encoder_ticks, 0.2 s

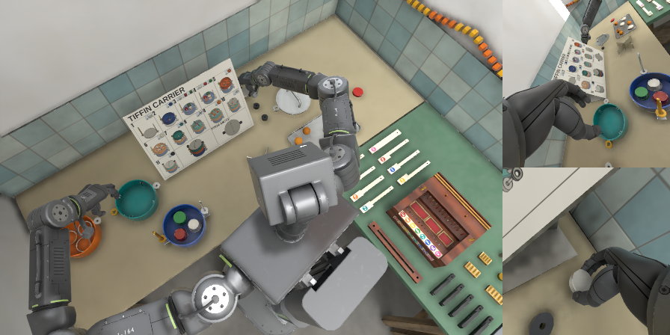R joints 57 54 -81 63 83 -28 -3, 605 -397 833, 0 0 -100, 98 19 0, 36, tips 12 14 104, 21 62 105, 6 63 105, -8 33 50, -18 33 46. L joints 103 71 -102 103 120 -61 -45, 482 267 1085, 0 0 -100, -34 94 0, 43, tips 13 -12 104, 20 -67 105, 6 -67 105, -8 -34 55, -18 -33 50. Torso joints 781. Base. Camera 4 165 2026, 26 -26 -93, -71 -71 0
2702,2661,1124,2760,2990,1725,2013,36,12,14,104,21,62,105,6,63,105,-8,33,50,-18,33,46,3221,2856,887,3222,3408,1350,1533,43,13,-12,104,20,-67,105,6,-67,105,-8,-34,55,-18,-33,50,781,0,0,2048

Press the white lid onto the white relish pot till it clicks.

2765,2756,1097,2912,2935,1673,2117,21,15,43,95,18,46,101,5,47,100,-8,34,49,-18,33,44,3221,2857,886,3223,3408,1351,1533,43,13,-12,104,20,-67,105,6,-67,105,-8,-34,55,-17,-33,49,782,0,0,2048
